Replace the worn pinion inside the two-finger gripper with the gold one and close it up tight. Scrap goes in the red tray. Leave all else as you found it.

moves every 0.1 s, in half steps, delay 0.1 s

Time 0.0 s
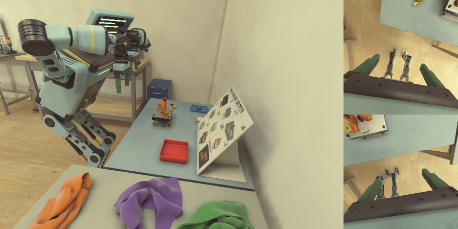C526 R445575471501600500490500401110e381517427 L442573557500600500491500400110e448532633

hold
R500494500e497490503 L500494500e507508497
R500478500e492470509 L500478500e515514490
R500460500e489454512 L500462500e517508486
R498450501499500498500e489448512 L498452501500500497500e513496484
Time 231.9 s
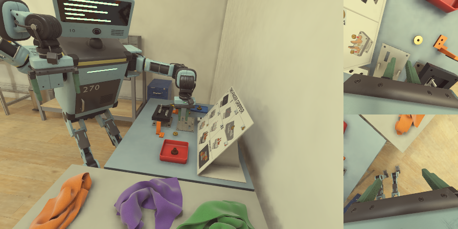C526 R406561404501600499431500428110e329500412 L524617474500600500400500497028e521567551

B485536476
B485535477
B486533479
B487530481
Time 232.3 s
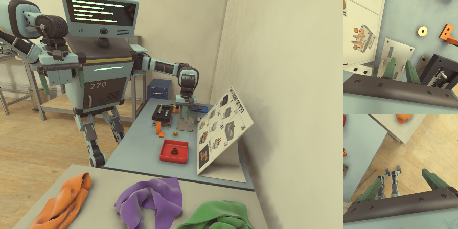C526 R404561416501600499426500433110e328500433 L526617479500600500400500503028e529567557

B489527482
B490524484
B492519488
B494515491
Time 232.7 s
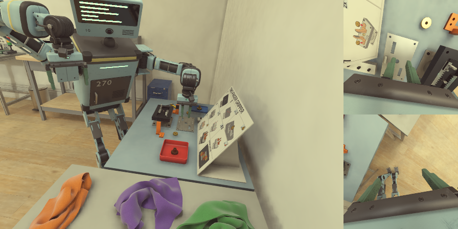C526 R402561429501600499422500437110e327500448 L529617484500600500400500509028e535567561

B496511493
B497506496
hold
hold
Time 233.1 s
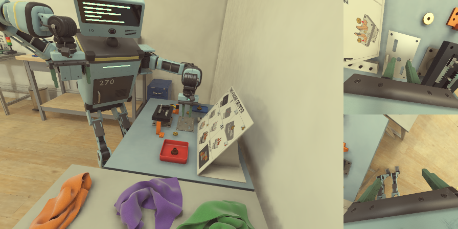C526 R402561434500600499421500439110e328500454 L530617486500600500401500512028e538567563

hold
hold
hold
hold
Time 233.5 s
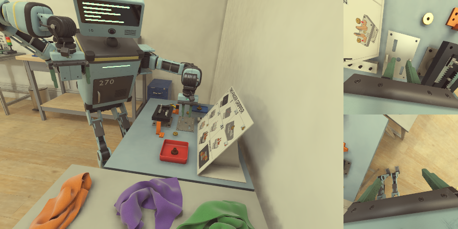C526 R402561434501600499421500439110e328500454 L529617486500600500401500512028e537567563

hold
L513500526
L527500553
L539500577
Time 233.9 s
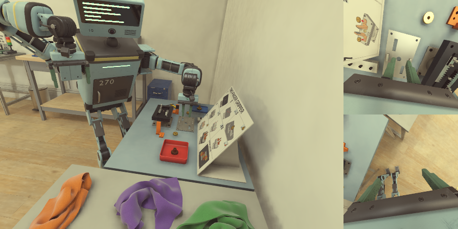C526 R402561434501600500421500439110e328500454 L530617488500600500401500512028e538567565

L546500589500502500500
L548500595
L548500595
L548500595
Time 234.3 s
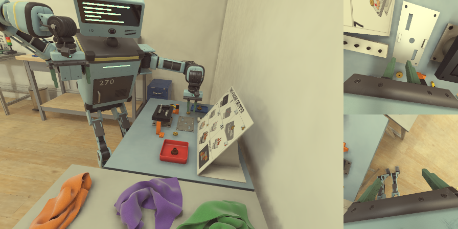C526 R402561434501600499421500439110e328500454 L540617506500600499401500512028e540567584

L549500596501502502500e490480593
L548500595
L548500595
L547502593
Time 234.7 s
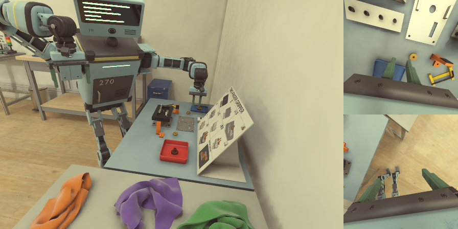C526 R402561434501600499421500439110e328499454 L551617527500600500401500513028e538563604

L543504586500502500500
L530518560
L518532532
L507526512
